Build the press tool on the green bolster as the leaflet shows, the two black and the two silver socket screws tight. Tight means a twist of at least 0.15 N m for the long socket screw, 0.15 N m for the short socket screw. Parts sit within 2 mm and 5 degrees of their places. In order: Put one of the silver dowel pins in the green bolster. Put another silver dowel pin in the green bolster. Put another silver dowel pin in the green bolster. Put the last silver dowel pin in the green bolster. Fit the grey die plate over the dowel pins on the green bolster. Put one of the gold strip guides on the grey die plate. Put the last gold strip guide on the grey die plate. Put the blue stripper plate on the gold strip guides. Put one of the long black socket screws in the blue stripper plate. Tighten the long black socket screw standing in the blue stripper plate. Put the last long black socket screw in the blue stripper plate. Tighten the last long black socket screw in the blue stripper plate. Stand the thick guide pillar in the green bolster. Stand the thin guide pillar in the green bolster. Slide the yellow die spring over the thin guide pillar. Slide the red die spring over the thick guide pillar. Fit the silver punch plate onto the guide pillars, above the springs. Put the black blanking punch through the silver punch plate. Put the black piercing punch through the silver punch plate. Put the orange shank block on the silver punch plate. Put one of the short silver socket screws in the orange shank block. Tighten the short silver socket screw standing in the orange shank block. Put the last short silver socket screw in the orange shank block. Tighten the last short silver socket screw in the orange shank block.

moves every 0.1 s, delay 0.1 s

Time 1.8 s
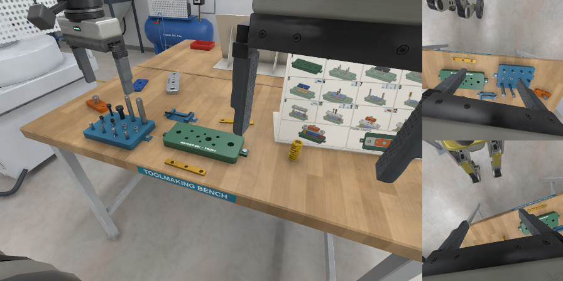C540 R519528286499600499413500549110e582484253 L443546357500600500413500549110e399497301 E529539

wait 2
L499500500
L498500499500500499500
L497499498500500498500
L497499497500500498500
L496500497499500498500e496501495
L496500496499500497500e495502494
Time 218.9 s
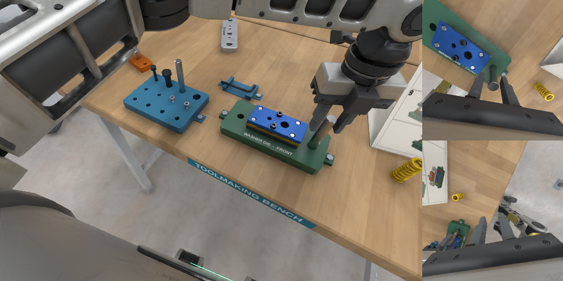C555 R589548264500600500508500400027e624513204 L554577316500600500599500487035e482517321 E520554

L493465504
L484463509499500500497
L470474518e471485510
L457489526e460490514
L451498530500500501500
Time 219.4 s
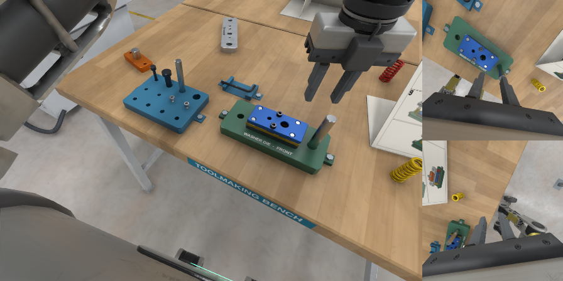C555 R589548264500600500508500400027e623513204 L545561322501600500599499487035e475509323 E520554

L450500530
L451500529
L451499530
L450499530e455501501
L450500530e457500498
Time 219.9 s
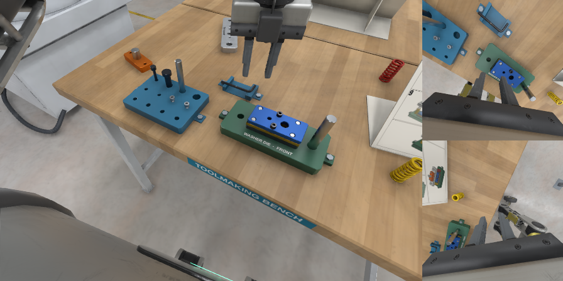C555 R589548264500600500508500400027e624514204 L518561339500600500599500487032e449511329 E520554

L451499530e461502496
L451500530e463504494
L451500530e464505492
L452501529e469505492
L458512525e475507493
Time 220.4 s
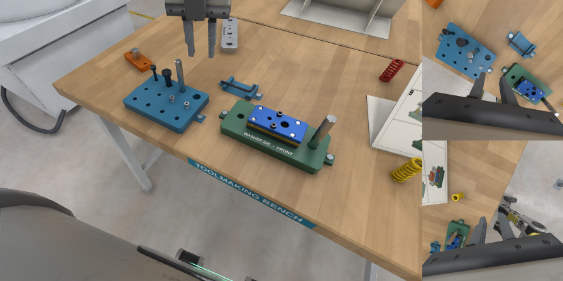C555 R589548264500600500508500400027e624514204 L491561355500600500599500487032e427512326 E520554

L466524520
L481529512
L494529504
L500524500
L500517500
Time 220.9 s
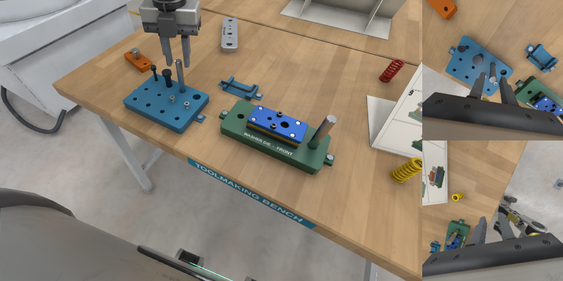C555 R589548264500600500508500400027e624514204 L479575362500600499599500487032e418519324 E520554

L500510500
L501504500
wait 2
L500500500
hold
L500500500500500500469
L500501500
hold
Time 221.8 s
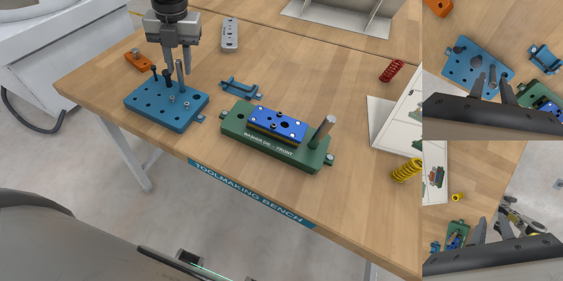C555 R589548264500600500508500400027e624513204 L479577362500600500599500487032e418520324 E520554

L499501501
hold
L500500500
L500500500
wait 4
L500488500
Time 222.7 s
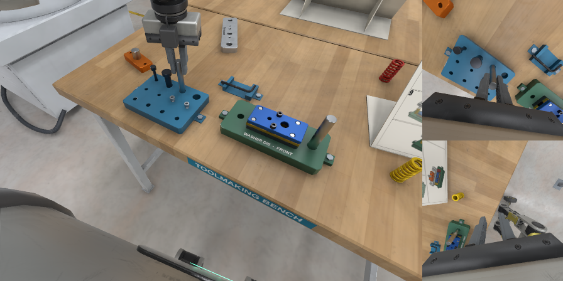C555 R589548264500600500508500400027e624513204 L479578362500600500599500487016e418520324 E520554

L501476499
L509467495
L519465489e511482502
L532474480
L543487473
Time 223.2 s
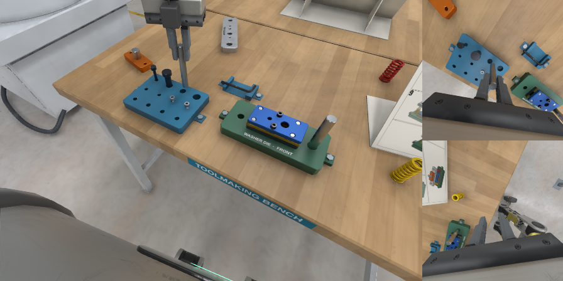C555 R589548264500600500508500400027e624513204 L483565360500600500599500487016e420515324 E520554

L548493471
L548494470e535492507
L547497471e535492505
L544501473501500499500e535497504
L531511481e526504503
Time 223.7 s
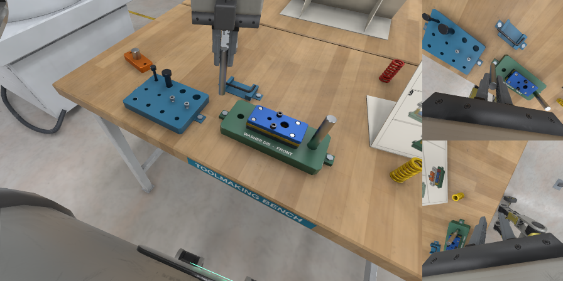C555 R589548264500600500508500400027e624513204 L507561345499600500599501487016e438511328 E520554

L516520489e513508502
L506521496e505510502
L501518499e500507501
L500510500
hold
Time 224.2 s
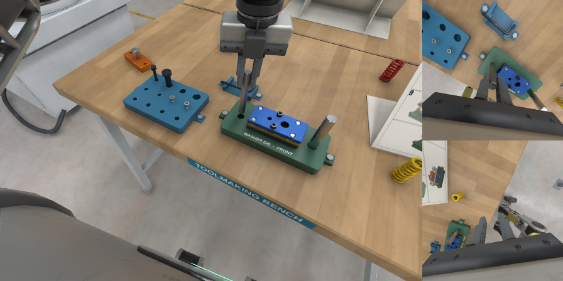C555 R589548264500600500508500400027e624513204 L516569339500600500599500487016e445514329 E520554

hold
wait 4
L500500500
L500501501
L500503501
L500504500
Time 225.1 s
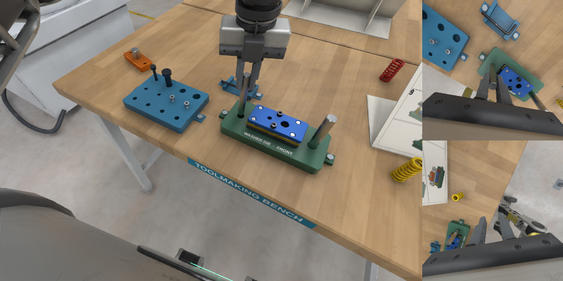C555 R589548264500600500508500400027e624513204 L516571339500600501599500487016e445514329 E520554

L500505500
L500505500
L500505500499500500500
L500507500
L500500501500500500500
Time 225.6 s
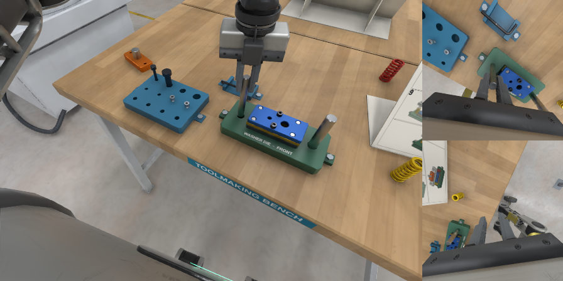C555 R589548264500600500508500400027e624513204 L516572339500600500599500487016e445515330 E520554

hold
hold
hold
hold
L500497499
L500494499
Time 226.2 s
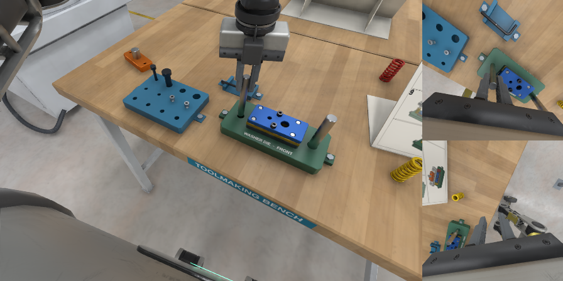C555 R589548264500600500508500400027e624513204 L516572339500600500599500487016e445515329 E520554

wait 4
L500499500
hold
hold
hold
L500500500
L501502500
L500504499
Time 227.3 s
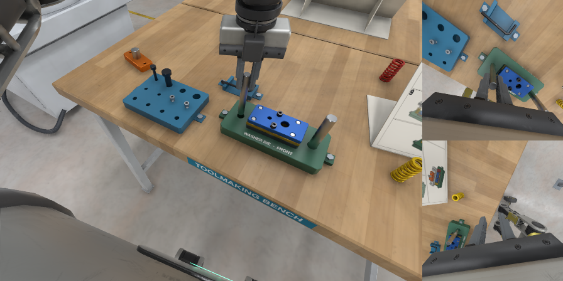C555 R589548264500600500508500400027e624513204 L516570339500600500599500487016e445514329 E520554

L500505499
L500504500
L500505500
L500507500
L500500500
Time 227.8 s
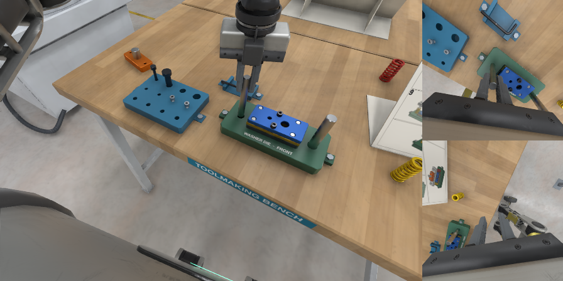C555 R589548264500600500508500400027e624513204 L517572339500600501599500487016e445515330 E520554

hold
hold
L500500500
hold
L500499500
L500497500
